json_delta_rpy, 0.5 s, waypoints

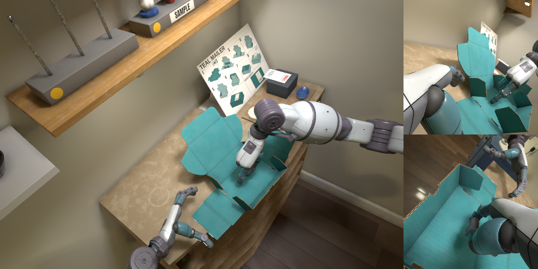R 723 -30 898, 19 -23 -95, 7 97 -22, 0, tips 44 95 117, 39 134 150, 7 50 80. L 706 237 916, -42 -78 -47, -87 49 -4, 119, tips 21 39 134, 30 -155 136, 6 -155 136. Base. Camera 381 412 1722, 54 -39 -74, -70 -70 -14

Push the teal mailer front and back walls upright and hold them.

{"right": {"position": {"x": 1.0, "y": -1.1, "z": -10.8}, "rotation": {"roll": -3.1, "pitch": -0.2, "yaw": -0.3}, "thumb": {"thumb_x": -0.1, "thumb_y": 0.2, "thumb_z": 0.6}, "index": {"index_x": 3.1, "index_y": 4.4, "index_z": -1.3}, "middle": {"middle_x": 0.0, "middle_y": 0.0, "middle_z": -0.1}}, "left": {"position": {"x": 2.8, "y": 6.9, "z": -15.8}, "rotation": {"roll": -6.1, "pitch": 5.2, "yaw": 4.5}, "thumb": {"thumb_x": 0.1, "thumb_y": 0.5, "thumb_z": -0.5}, "index": {"index_x": 0.1, "index_y": -0.2, "index_z": -0.1}, "middle": {"middle_x": 0.1, "middle_y": -0.3, "middle_z": -0.1}}}
